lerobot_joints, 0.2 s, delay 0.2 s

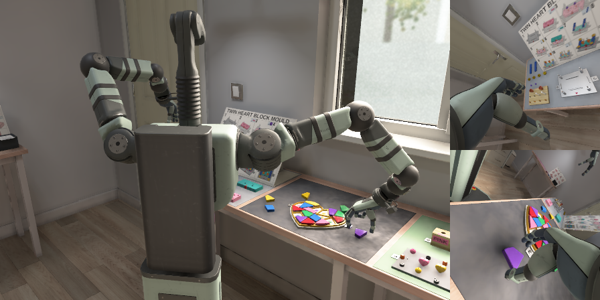R joints 136 59 -65 84 -65 -45 -107, 216 -534 31, 1 0 -100, 40 92 1, 60, tips 12 3 105, 20 76 106, 6 76 105, -8 34 55. L joints 155 31 39 108 50 -13 -20, 524 202 307, 0 0 -100, -100 0 0, 81, tips 13 10 103, 18 -89 104, 3 -89 105, -11 -90 102. Torso joints 691. Base. Camera -914 -262 661, 94 16 -31, 16 -99 -2
{"right_j1.pos": 135.7, "right_j2.pos": 59.5, "right_j3.pos": -65.1, "right_j4.pos": 84.3, "right_j5.pos": -65.4, "right_j6.pos": -45.2, "right_j7.pos": -106.7, "right_grip.pos": 75, "right_thumb_x.pos": 12.3, "right_thumb_y.pos": 3.0, "right_thumb_z.pos": 104.7, "right_index_x.pos": 20.4, "right_index_y.pos": 75.9, "right_index_z.pos": 105.5, "right_middle_x.pos": 5.5, "right_middle_y.pos": 75.9, "right_middle_z.pos": 105.4, "right_ring_x.pos": -8.4, "right_ring_y.pos": 33.8, "right_ring_z.pos": 55.1, "left_j1.pos": 155.1, "left_j2.pos": 31.4, "left_j3.pos": 39.2, "left_j4.pos": 108.0, "left_j5.pos": 50.0, "left_j6.pos": -12.7, "left_j7.pos": -19.6, "left_grip.pos": 100, "left_thumb_x.pos": 12.6, "left_thumb_y.pos": 10.3, "left_thumb_z.pos": 103.3, "left_index_x.pos": 17.8, "left_index_y.pos": -89.0, "left_index_z.pos": 104.3, "left_middle_x.pos": 3.4, "left_middle_y.pos": -89.5, "left_middle_z.pos": 105.3, "left_ring_x.pos": -10.6, "left_ring_y.pos": -90.1, "left_ring_z.pos": 102.1, "t1.pos": 691.4, "forward.pos": 0.0, "left.pos": 0.0, "turn_left.pos": 0.0}

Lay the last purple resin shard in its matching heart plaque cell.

{"right_j1.pos": 133.2, "right_j2.pos": 61.0, "right_j3.pos": -62.2, "right_j4.pos": 83.3, "right_j5.pos": -63.5, "right_j6.pos": -44.3, "right_j7.pos": -108.1, "right_grip.pos": 55, "right_thumb_x.pos": 12.3, "right_thumb_y.pos": 12.3, "right_thumb_z.pos": 104.7, "right_index_x.pos": 20.4, "right_index_y.pos": 66.6, "right_index_z.pos": 105.5, "right_middle_x.pos": 5.5, "right_middle_y.pos": 65.6, "right_middle_z.pos": 105.4, "right_ring_x.pos": -8.4, "right_ring_y.pos": 33.6, "right_ring_z.pos": 54.4, "left_j1.pos": 155.1, "left_j2.pos": 31.3, "left_j3.pos": 39.2, "left_j4.pos": 108.0, "left_j5.pos": 50.0, "left_j6.pos": -12.7, "left_j7.pos": -19.6, "left_grip.pos": 100, "left_thumb_x.pos": 12.6, "left_thumb_y.pos": 10.3, "left_thumb_z.pos": 103.3, "left_index_x.pos": 17.8, "left_index_y.pos": -89.0, "left_index_z.pos": 104.3, "left_middle_x.pos": 3.4, "left_middle_y.pos": -89.5, "left_middle_z.pos": 105.3, "left_ring_x.pos": -10.6, "left_ring_y.pos": -90.1, "left_ring_z.pos": 102.1, "t1.pos": 691.4, "forward.pos": -0.1, "left.pos": -0.1, "turn_left.pos": 0.0}
